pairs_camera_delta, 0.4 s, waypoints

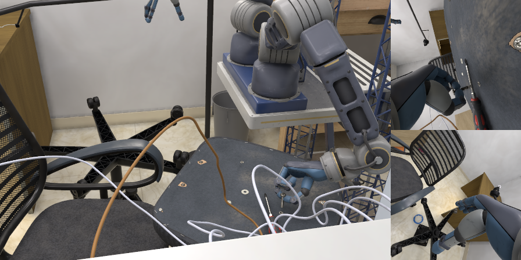R -91 -337 1220, 0 86 51, -98 9 -15, 81, tips 13 -10 103, 18 89 104, 3 90 105, -11 90 102. L 187 152 892, -60 80 -6, 67 47 -57, 0, tips 14 -30 90, 16 -44 92, 5 -36 57, -8 -35 50. Camera 1289, 1 -86 -51

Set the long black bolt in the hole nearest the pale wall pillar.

R: position x=+0 y=+0 z=+0 rotation rx=+0.0 ry=-0.1 rz=+0.1 | L: position x=+0 y=+3 z=+1 rotation rx=-0.1 ry=-0.3 rz=-0.2 thumb thumb_x=+0 thumb_y=-2 thumb_z=-1 index index_x=+0 index_y=+3 index_z=-1 middle middle_x=+0 middle_y=+0 middle_z=+0 ring ring_x=+0 ring_y=+1 ring_z=+0
